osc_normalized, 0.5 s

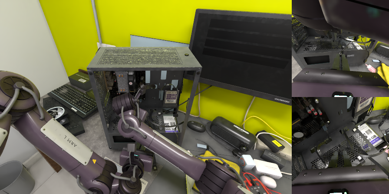R 614 32 192, 52 -19 -83, -46 -88 -8, 16. L 491 13 177, 93 -19 -31, -21 -98 -1, 5. Base. Head 0 38. Camera 143 1 681, 79 0 -62, 0 -100 0

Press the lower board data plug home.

[0.097, -0.033, -0.111, 0.061, 0.020, 0.030, 0.71, 0.000, 0.000, 0.000, 0.000, 0.000, 0.000, 1.00, 0.000, 0.000, 0.000, 0.000, 0.000]
